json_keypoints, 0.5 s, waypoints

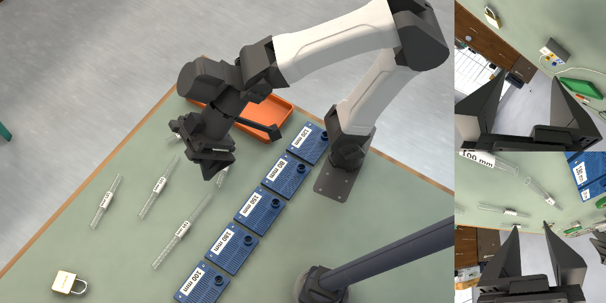R 283 -112 93, 31 54 -78, -79 61 11, 42. L 289 319 103, 78 -17 -60, -12 90 -42, 75. Camera -9 373 1075, 23 -46 -85, -90 -43 -1
{"right": {"points": [245.9, -176.5, 187.5, 307.1, -130.5, 90.0, 258.6, -93.0, 96.8]}, "left": {"points": [195.0, 339.2, 175.0, 283.1, 361.9, 83.4, 294.9, 276.3, 122.9]}}

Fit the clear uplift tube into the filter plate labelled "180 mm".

{"right": {"points": [272.6, -92.5, 137.1, 316.5, -25.6, 42.5, 255.7, -15.6, 41.5]}}
